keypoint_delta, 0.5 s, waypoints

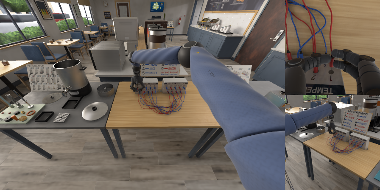R -53 621 817, 0 100 6, -100 0 -2, 1, tips 0 -15 159, 15 7 161, -15 12 161. Base. Camera 710, 0 64 77, 100 0 0

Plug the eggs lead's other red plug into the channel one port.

R498501500496499501505499501t500517489i500486491m500485492
